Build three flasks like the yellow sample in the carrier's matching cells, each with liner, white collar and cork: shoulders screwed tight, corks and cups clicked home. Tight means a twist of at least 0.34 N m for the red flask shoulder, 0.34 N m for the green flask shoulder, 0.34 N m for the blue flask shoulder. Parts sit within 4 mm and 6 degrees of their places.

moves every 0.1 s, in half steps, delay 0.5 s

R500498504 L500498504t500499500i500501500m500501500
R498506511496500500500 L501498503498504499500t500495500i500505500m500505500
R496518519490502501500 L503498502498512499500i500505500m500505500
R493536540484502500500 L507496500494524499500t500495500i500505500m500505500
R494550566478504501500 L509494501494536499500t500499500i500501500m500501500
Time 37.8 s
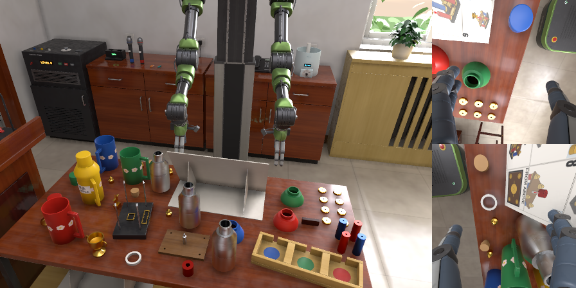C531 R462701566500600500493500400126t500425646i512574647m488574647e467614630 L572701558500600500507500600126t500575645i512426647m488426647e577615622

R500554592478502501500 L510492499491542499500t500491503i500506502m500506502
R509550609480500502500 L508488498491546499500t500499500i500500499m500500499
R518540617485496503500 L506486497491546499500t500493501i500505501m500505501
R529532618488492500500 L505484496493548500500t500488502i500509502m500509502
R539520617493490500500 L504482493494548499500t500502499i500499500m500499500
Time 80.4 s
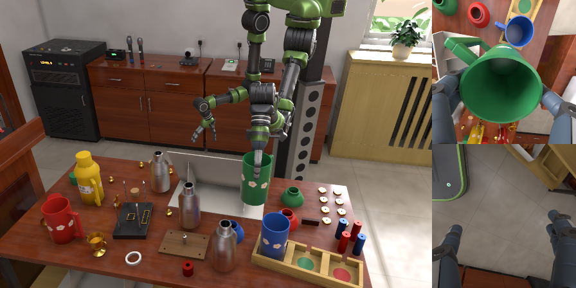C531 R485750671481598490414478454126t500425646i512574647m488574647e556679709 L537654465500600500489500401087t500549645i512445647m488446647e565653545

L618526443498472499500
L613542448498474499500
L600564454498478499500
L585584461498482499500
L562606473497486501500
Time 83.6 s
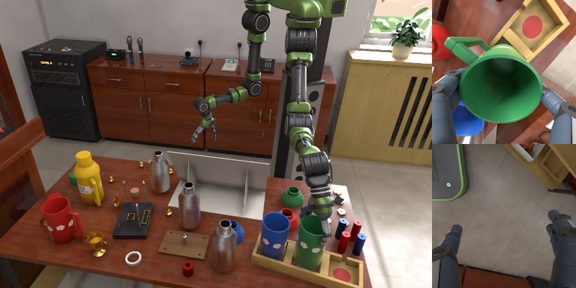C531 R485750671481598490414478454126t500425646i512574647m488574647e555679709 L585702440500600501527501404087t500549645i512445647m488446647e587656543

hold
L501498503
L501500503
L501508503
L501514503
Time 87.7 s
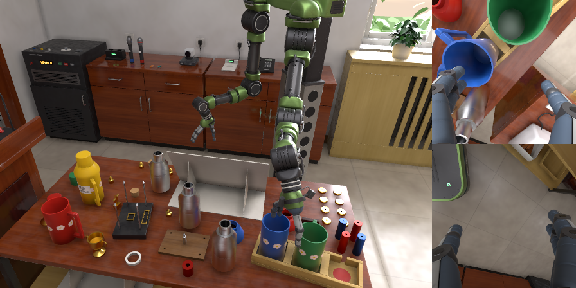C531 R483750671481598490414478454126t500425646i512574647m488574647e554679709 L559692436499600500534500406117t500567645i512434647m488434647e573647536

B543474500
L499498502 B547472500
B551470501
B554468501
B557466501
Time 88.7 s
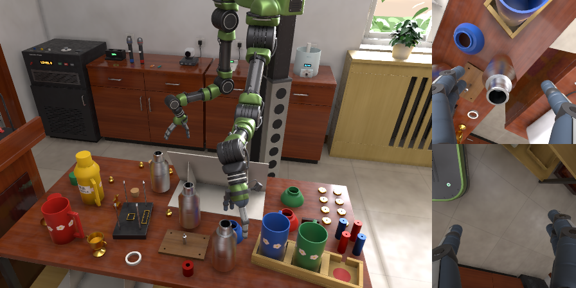C531 R440750679481598490414478454126t500425646i512574647m488574647e510679717 L516692444500600500535500406117t500567645i512434647m488434647e530647544

B568460501
B568460501
B568459501
B567460501
B567460501
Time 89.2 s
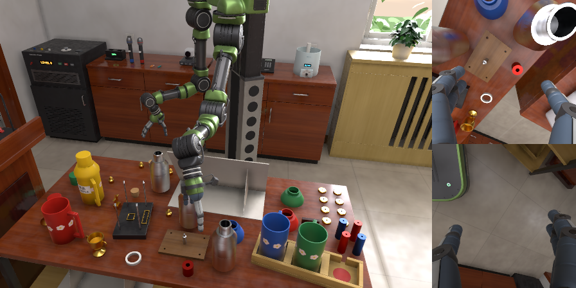C531 R403750685481598490414478454126t500425646i512574647m488574647e474679724 L480692451500600500535500406117t500567645i512434647m488434647e494647551

B565461501
B564462501
B562464500
B559465500
B556467501
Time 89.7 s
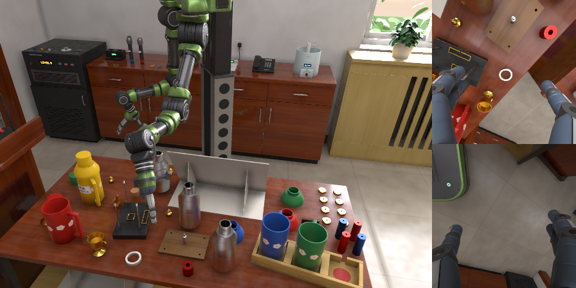C531 R363750692481598490414478453126t500425646i512574647m488574647e434679731 L441692458500600500535500406117t500567645i512434647m488434647e455647558

B553469501
B550470501
B546472501
B542475501
B538478500
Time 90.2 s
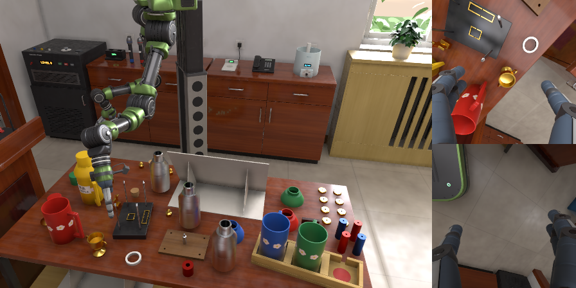C531 R326750699481598490414479453126t500425646i512574647m488574647e397679738 L405692465500600500536500407117t500567645i512434647m488434647e418647565

B533480500
B529483500
B524486500
B519489500
B513492501
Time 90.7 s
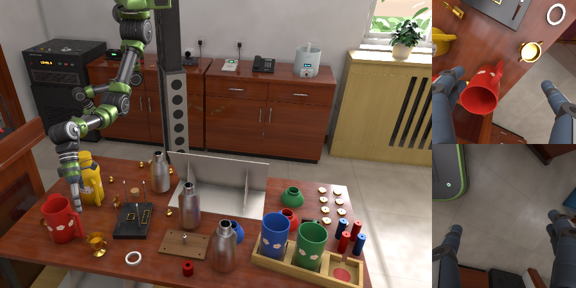C531 R298750704481598490415479453126t500425646i512574647m488574647e368679743 L377692470500600500536500407117t500567645i512434647m488434647e390647570

B508495501
hold
hold
hold
hold
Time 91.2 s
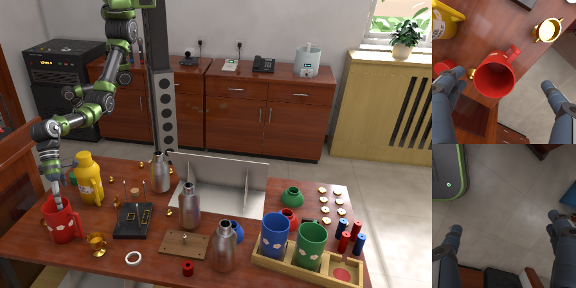C531 R282750706481598490415479453126t500425646i512574647m488574647e352679746 L361692473500600500536500407117t500567645i512434647m488434647e374647573

hold
L495498504
L479504504500502500500
L464512507500504500500
L459524507
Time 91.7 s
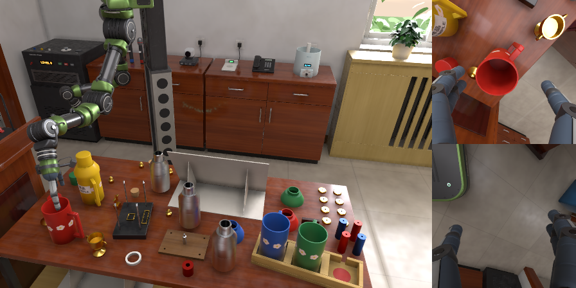C531 R280750707481598490415478453126t500425646i512574647m488574647e350679746 L360692473500600500536500407117t500567645i512434647m488434647e372647573

L468532507
L483526506
hold
hold
hold
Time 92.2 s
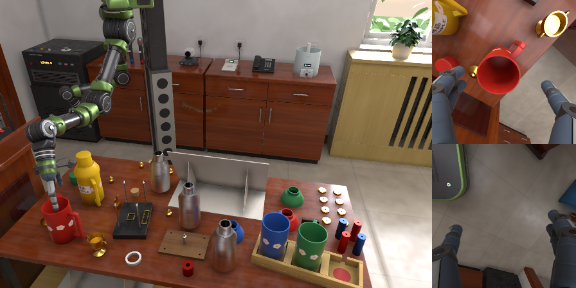C531 R279750707481598490415478453126t500425646i512574647m488574647e350679746 L357693473500600500535500406117t500567645i512434647m488434647e371647573

hold
L502512504t500495501i500503500m500503500
L504530505498502499500i500504500m500504500
L504560505t500495500
L502576504t500496500i500504500m500504500
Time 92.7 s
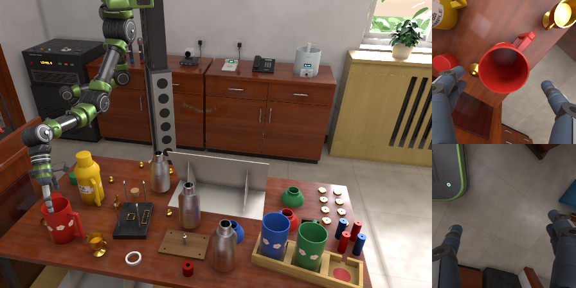C531 R279750707481598490415478453126t500425646i512574647m488574647e350679746 L352698474500600500534500406117t500567645i512434647m488434647e369647574

L502574504t500496500i500504500m500504500
L501554503t500496500
L501528503t500496500i500504500m500504500
L501510503t500496500i500504500m500504500
Lt500496500m500504500
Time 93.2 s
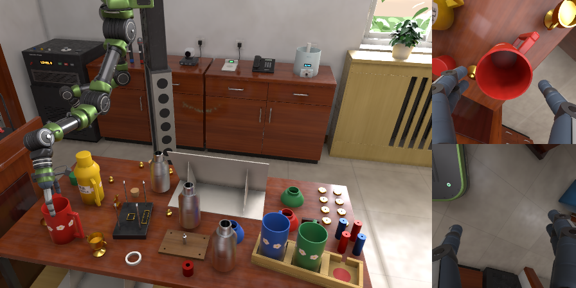C531 R279750707481598490415478453126t500425646i512574647m488574647e350679746 L353704474500600500534500406108t500562646i512437647m488438647e369647574

Lt500496500i500504500m500504500
Lt500496500i500504500m500504500
Lt500496500i500504500m500504500
L501498503500498500500t500499500i500499500m500499500
L501498503500496500500t500487500i500509500m500510500
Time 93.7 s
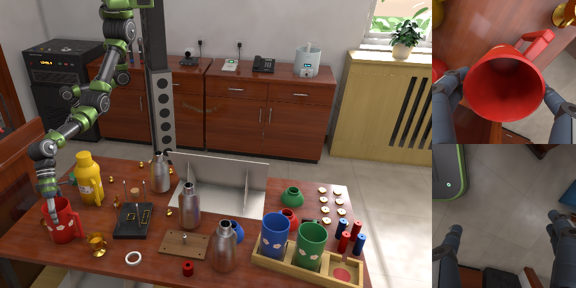C531 R279750707481598490415478453126t500425646i512574647m488574647e350679746 L353713474500600500534500406096t500557646i512443647m488443647e369647574

Lt500473498i500520500m500521500
L501496503500500500500t500463494i500529498m500529498
Lt500465495i500529499
L501494503t500463493i500532497m500532497
L503480502t500464494
L507458504500496500500
L518428506500488500500
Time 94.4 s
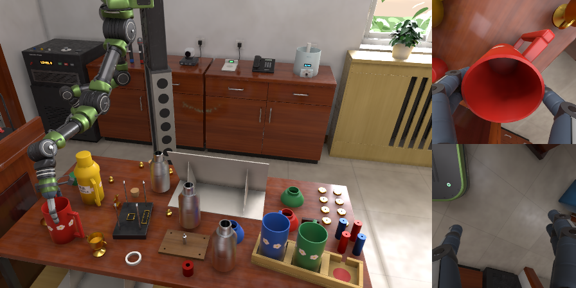C531 R279750707481598490415478453126t500425646i512574647m488574647e350679746 L353713474500600500535500406089t500552645i512446647m488447647e369647574

L534398508500474500500
L552378509500464500500
L566368513500456500500
L577372514500454500500
L588376516500452500500
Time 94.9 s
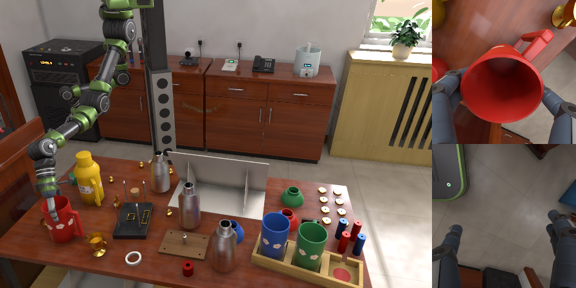C531 R279750707481598490415478453126t500425646i512574647m488574647e350679746 L353711474500600500535500406087t500550645i512446647m488446647e369647574

L598386515500452500500
L609396514501450498500
L617408517503450499500
L626418517503450499500
L632426516501452498500
